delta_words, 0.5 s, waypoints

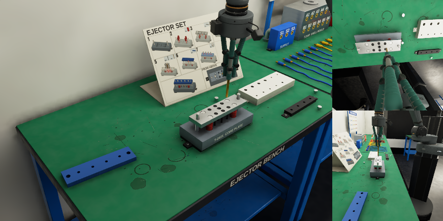R 204 509 965, 1 100 1, 19 -1 98, 12. Base. Camera 722, 0 56 83, 100 0 0

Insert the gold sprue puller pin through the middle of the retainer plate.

R left 14 down 26 near 12 tipaway 0 close 12 B501500500
